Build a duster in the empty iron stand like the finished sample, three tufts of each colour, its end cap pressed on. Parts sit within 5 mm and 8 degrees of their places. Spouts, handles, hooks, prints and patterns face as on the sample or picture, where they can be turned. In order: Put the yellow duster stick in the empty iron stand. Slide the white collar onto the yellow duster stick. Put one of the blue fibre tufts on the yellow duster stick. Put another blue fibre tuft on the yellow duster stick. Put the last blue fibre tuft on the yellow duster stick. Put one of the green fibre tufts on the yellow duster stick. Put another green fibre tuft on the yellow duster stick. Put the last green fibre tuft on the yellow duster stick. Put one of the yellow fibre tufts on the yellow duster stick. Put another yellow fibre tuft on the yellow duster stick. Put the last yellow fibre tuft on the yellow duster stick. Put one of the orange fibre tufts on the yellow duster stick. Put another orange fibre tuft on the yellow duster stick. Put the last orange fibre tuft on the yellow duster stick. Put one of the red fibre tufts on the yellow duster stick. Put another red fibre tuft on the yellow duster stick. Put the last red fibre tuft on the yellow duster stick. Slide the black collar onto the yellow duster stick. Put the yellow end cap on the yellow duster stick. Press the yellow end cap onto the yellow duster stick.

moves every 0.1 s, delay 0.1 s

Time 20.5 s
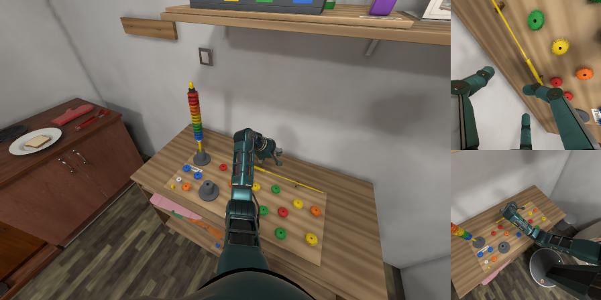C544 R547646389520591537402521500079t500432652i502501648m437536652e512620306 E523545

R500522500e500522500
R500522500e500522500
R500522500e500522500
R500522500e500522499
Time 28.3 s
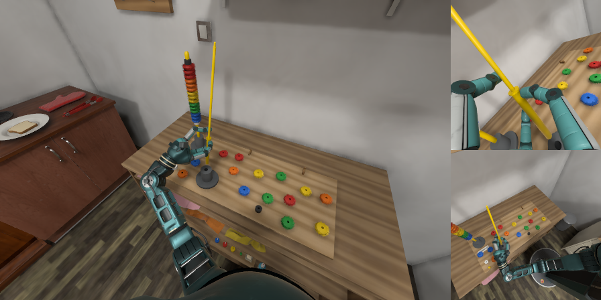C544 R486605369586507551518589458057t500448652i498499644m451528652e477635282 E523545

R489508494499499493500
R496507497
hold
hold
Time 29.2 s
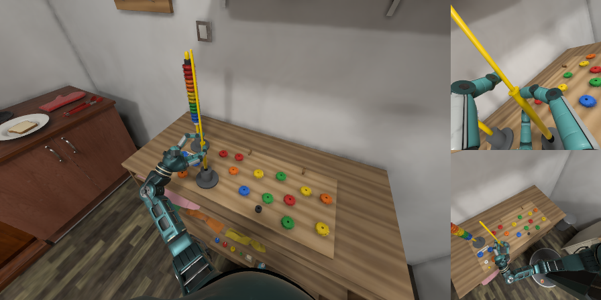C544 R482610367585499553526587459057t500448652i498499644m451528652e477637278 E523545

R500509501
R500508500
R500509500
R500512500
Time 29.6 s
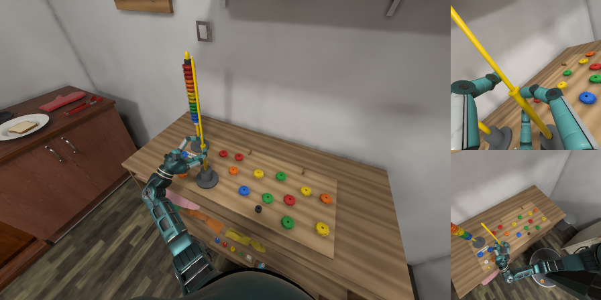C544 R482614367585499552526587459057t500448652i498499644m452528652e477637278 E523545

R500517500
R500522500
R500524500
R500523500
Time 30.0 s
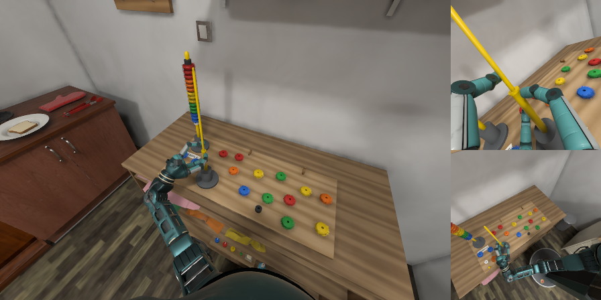C544 R482621367585499552526587459056t500448652i498499644m452528652e478637278 E523545

R500518500
R500512500
hold
hold
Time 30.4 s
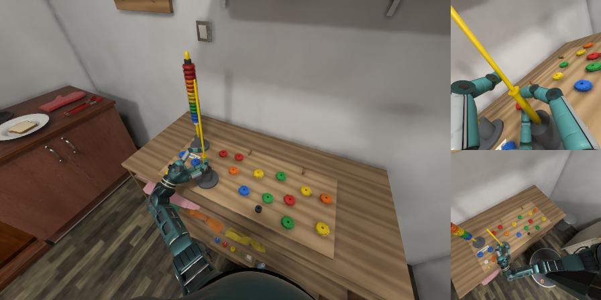C544 R482628367585499552526587459056t500448652i498499644m452528652e477637278 E523545

hold
Rt500490500i510506507m492505500
R500500500t500485499m489506499
Rt500482499i511506507m488507499
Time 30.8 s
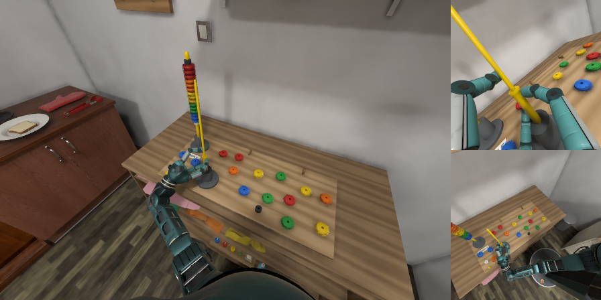C544 R482628367585499552526587459061t500444652i501501647m449529652e477637278 E523545

Rt500496500i508505505m496503500
Rt500506501i503502503m502499501
Rt500510501i500500501m508496501
Ri498499499m506496500
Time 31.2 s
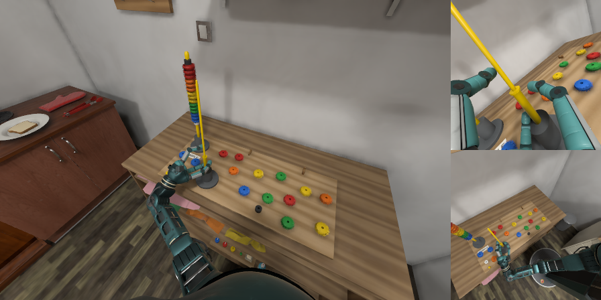C544 R482628367585499552526587459077t500438652i511506653m443533652e477637278 E523545

Rm503498500
Rm499500500
hold
hold
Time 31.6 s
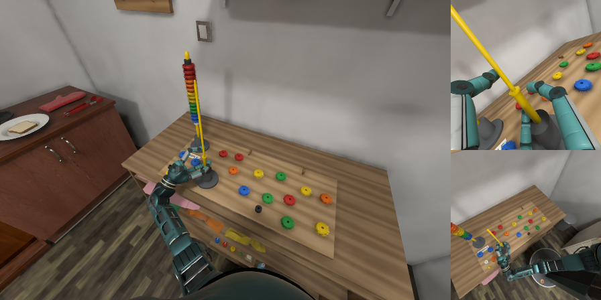C544 R482628367585499552526587459069t500442653i509505652m448530652e477637278 E523545

hold
hold
hold
R493498499
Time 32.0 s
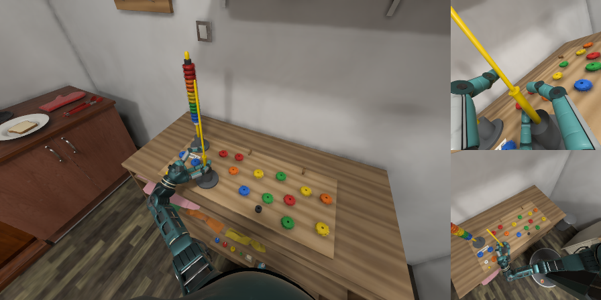C544 R482628367585499552526587459070t500442653i509505652m447531652e477637278 E523545

R485496497
R476495491
R471495484
R474495484
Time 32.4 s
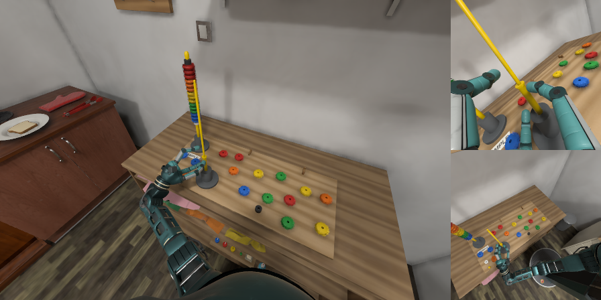C544 R474627365585499552526587459069t500442653i509505652m447531652e474635278 E523545

R481496488
R491498494
R497499498
hold
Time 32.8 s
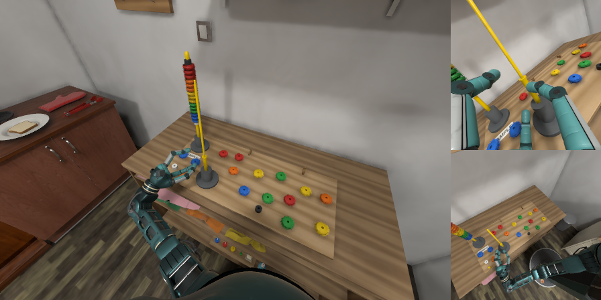C544 R468626361585499552526587459069t500442653i509505652m447531652e470634277 E523545

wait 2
Rt500512500i489494493m512493500
hold
Ri489494493m512493500
Ri490494492m510494500
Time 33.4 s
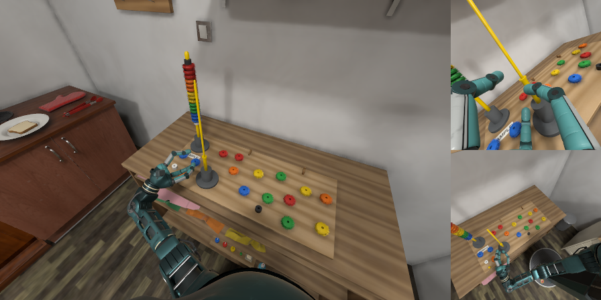C544 R468625361585499552526587459052t500451653i501501648m455526653e470634277 E523545

Ri490494492m508495500
Ri491495491
Ri491495491
Ri494496492
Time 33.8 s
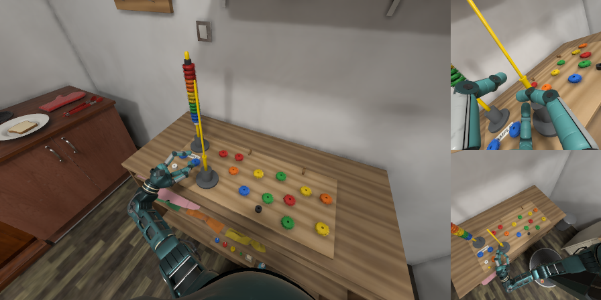C544 R468625361585499552526587459049t500454653i490494639m465520653e470634277 E523545

Ri495497493
Ri497498495
Ri498499495
Ri499499496
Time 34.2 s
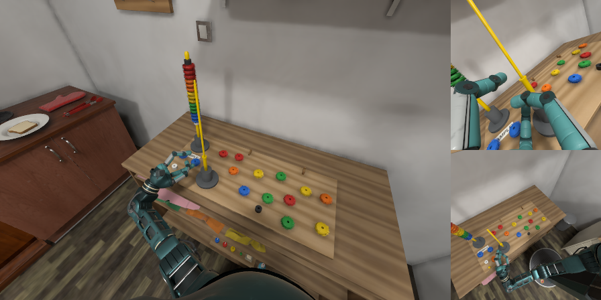C544 R468625361585499552526587459053t500454653i483490630m466520653e470634277 E523545

hold
R498502502500500503500i499500497
R496504503500500507500i499500497
R493506506500499511500i499500497
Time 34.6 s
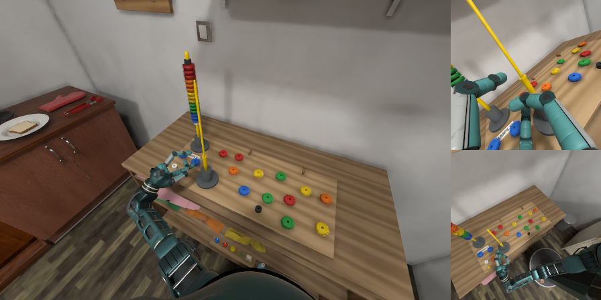C544 R467626361585501552524588459054t500454653i482489625m466520653e469633278 E523545

R491508507501499515500t500503499i499500497
R490508508501499518500i500500497
R489509508501499519500t500502499i500500497
R488509509501498519500t500501499i500500497
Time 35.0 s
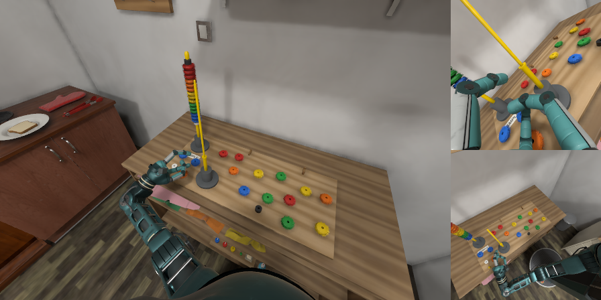C544 R463630364582519554504592460053t500456652i481489621m466520653e465629281 E523545

R488509509501498519500i499500497
R489509509500498520500i499500497
R489509509500499520500t500500499i499500497
R489509509501499519500i500500497
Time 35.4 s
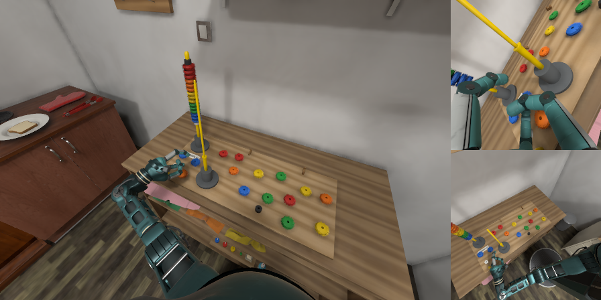C544 R458634368572540556480590461053t500457651i481489617m466520653e461625283 E523545

R490510509501498519500i500500497
R490511510500498519500t500500499i500500497
R490511510500498520500i500500497
R490511510500499520500i500500497
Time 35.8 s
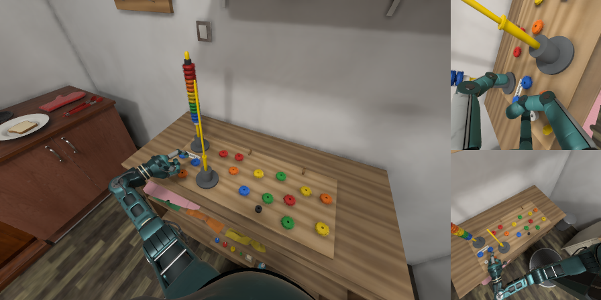C544 R453639372557558558457581461053t500457650i480489613m466520653e460622286 E523545

R491511510500499519500t500501499i500500497
R491510511500498519500i500500497
R491510511500498519500t500501499i500500497
R490510510500498519500t500502499i500500497
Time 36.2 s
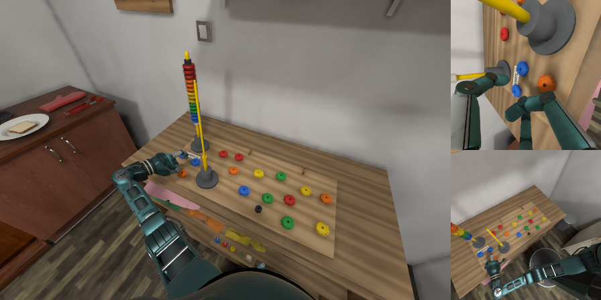C544 R449644377538571559436566460053t500458649i480489610m466520653e461621288 E523545

R490510510501499519500i500500497
R490509509501499520500t500502499i500500497
R490508510501499520500t500502499i500500497
R490507510500498519500t500502499i500500497
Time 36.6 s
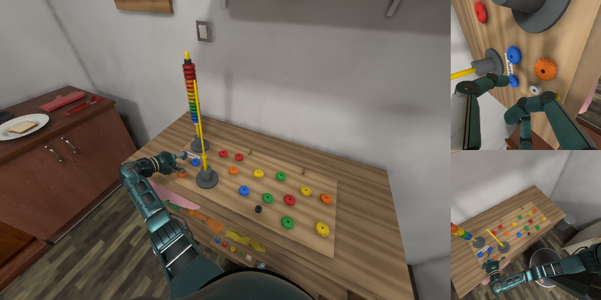C544 R444649381515578561421546460051t500460647i480489606m466520653e463622290 E523545

R490508509500498519500t500502499i500500497
R490508508501499518500t500502499i500500497
R491509507501500516500t500502499i501500497
R494510505501500512500t500502499i501500497
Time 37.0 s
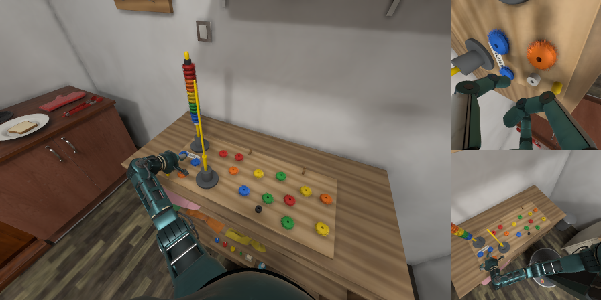C544 R439652385493579561412525459049t500463646i481489603m466520653e467623291 E523545

R497511502500500507500t500502499i501500497
R499507500500500503500t500502499
R500503500
Rt500501499
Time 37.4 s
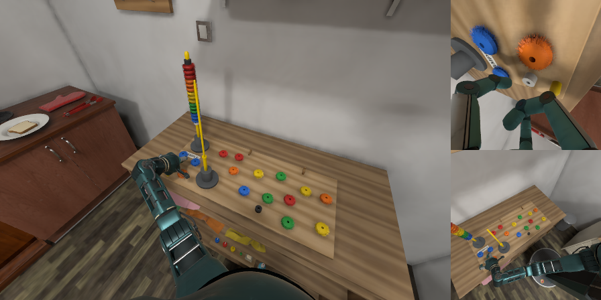C544 R437655386486577562410517459047t500465645i481489599m466520653e469624291 E523545

hold
R500501500
R499508500
R499517500
R500521499
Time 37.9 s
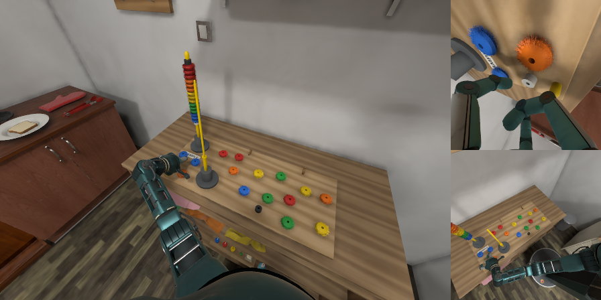C544 R437657386486577562410517459047t500466644i481489599m466520653e469624291 E523545

R500519499
R500511500
hold
hold
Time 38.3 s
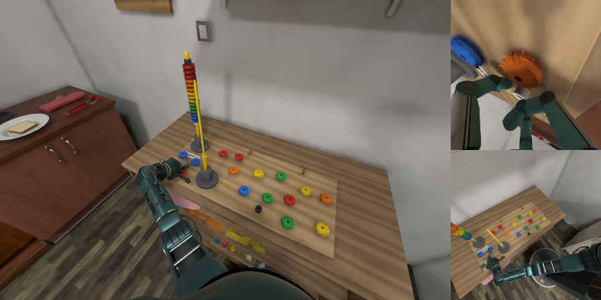C544 R437664386486577562410517459047t500466644i481489599m466520653e469625290 E523545

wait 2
Rt500509499m505497500
Rt500508500m503498502
Rt500508500m503498502
Rt500508499m504498501
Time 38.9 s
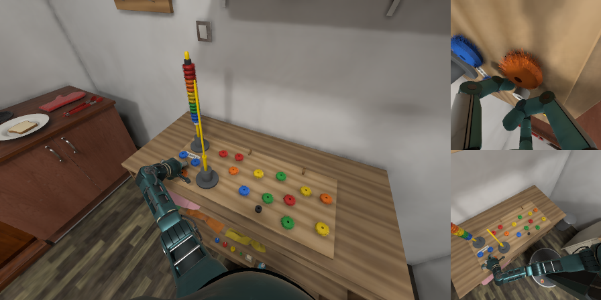C544 R437664386486577562410517459040t500472644i481489599m469518653e469625290 E523545

Rt500509499m505497500
Rm506497499
Rt500503500m506497499
Rt500503499m506497499
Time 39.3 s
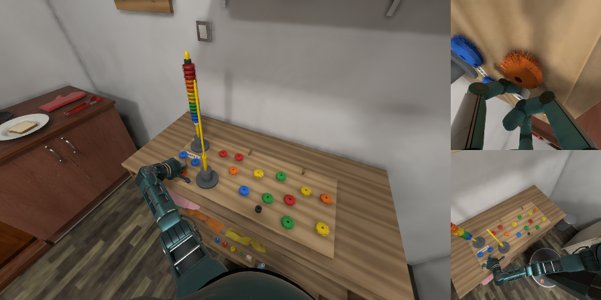C544 R437664386486577562410517459031t500481643i481489599m473516654e469625290 E523545

Rt500503499m505497500
Rt500504498m505497500
Rt500503498m506497499
Rt500502498m507496498
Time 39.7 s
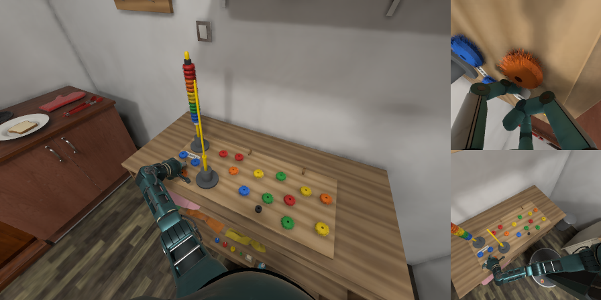C544 R437664386486577562410517459027t500483643i481489599m476514654e469625290 E523545

R500499500t500501498
R500492501500499500500
R500481502499498500500
R500467504498497499500t500503498
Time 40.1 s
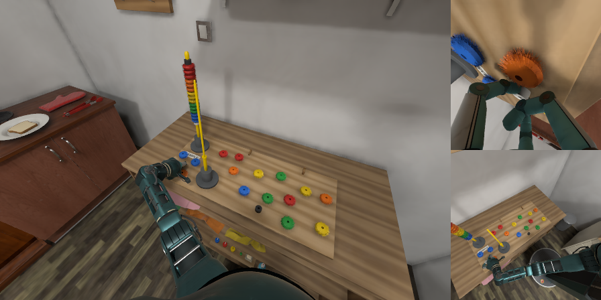C544 R437663386486577562410517459027t500482642i481489599m477513654e469625290 E523545

R500456507496495498500
R501449509495492498500
R503446509494489497500
R504444509495488496500
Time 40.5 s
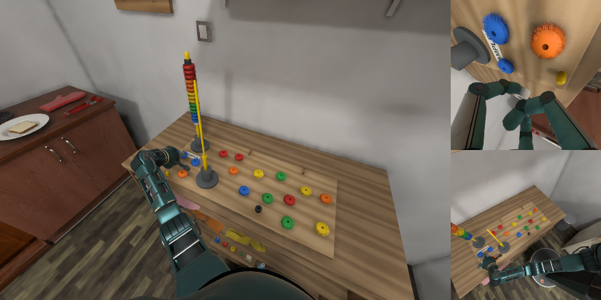C544 R437646388483581557414516451027t500482642i481489599m478513654e468621295 E523545

R506444509495487496500
R508444509495486496500
R511445509496486496500
R513445508496486495500
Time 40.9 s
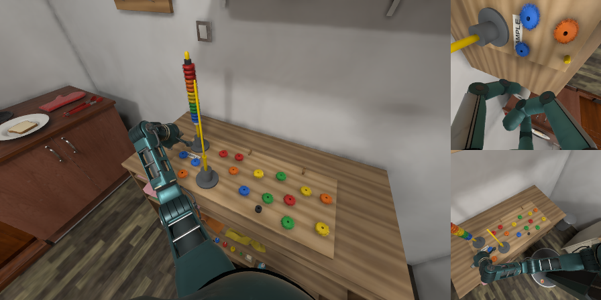C544 R439623392478586547426516435027t500482642i481489599m478513654e468610304 E523545

R515446507496487495500
R517446507497487496500
R518447506497486497500
R520447504498486498500
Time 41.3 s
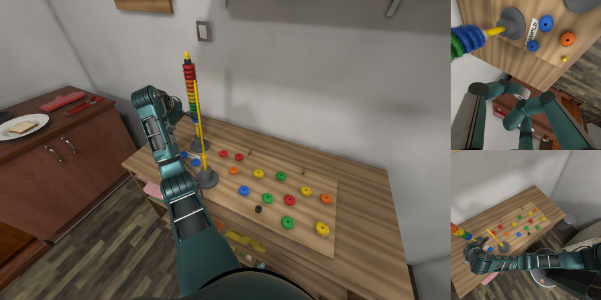C544 R445600395476589538441517421027t500482642i481489599m478513654e470595314 E523545

R522447503499487500500
R524449500499487501500
R525449497499487502500
R526451493500486504500
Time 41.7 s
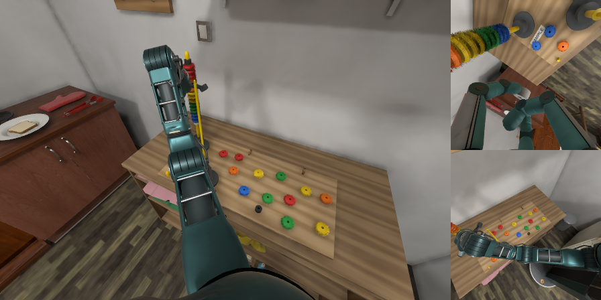C544 R454578395470591530458516411027t500482642i481489599m478513654e478579322 E523545

R527452490501486507500
R529454485502486508500
R530456480502486509500
R530461474502486510500
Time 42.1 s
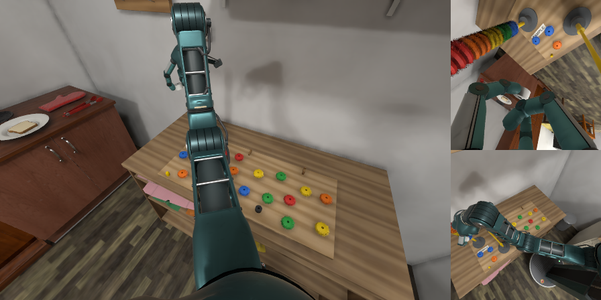C544 R465558391458587524475514404027t500482642i481489599m478513654e491567327 E523545

R530466469502486510500
R528473466502487509500
R525481467501488507500
R518491473500491504500
